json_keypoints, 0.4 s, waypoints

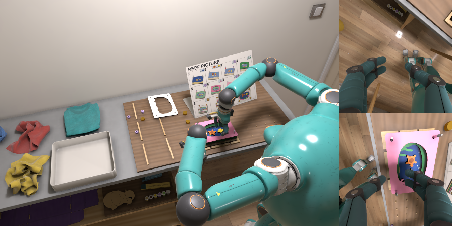R 403 7 127, 7 -5 -100, 86 -51 8, 39, tips 0 -29 146, 12 27 147, -12 27 147. L 306 308 185, 0 0 -100, 0 -100 0, 38, tips 0 28 145, 12 -27 147, -12 -27 147. Base. Camera -108 813 1174, 52 -48 -71, -70 -72 -4
{"right": {"points": [394.6, 12.7, 246.3, 377.3, 22.0, 124.3, 427.8, -8.1, 129.1], "thumb": [0.0, -29.0, 145.8], "index": [11.5, 27.1, 147.0], "middle": [-11.5, 27.1, 146.6]}, "left": {"points": [305.5, 308.1, 305.1, 305.8, 278.5, 185.2, 305.8, 337.0, 185.0], "thumb": [0.0, 28.1, 145.2], "index": [11.5, -27.5, 146.8], "middle": [-11.5, -27.5, 146.8]}, "base": [0.0, 0.0, 0.000]}

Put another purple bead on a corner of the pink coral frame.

{"right": {"points": [396.6, 11.9, 260.7, 377.5, 21.5, 138.9, 428.7, -9.0, 143.1], "thumb": [0.0, -29.8, 145.8], "index": [11.5, 27.3, 146.9], "middle": [-11.5, 27.3, 146.5]}, "left": {"points": [305.8, 308.0, 305.1, 305.7, 278.7, 185.1, 305.7, 337.2, 185.1], "thumb": [0.0, 28.4, 145.3], "index": [11.5, -27.4, 146.2], "middle": [-11.5, -27.4, 146.2]}, "base": [0.0, -0.3, 0.000]}
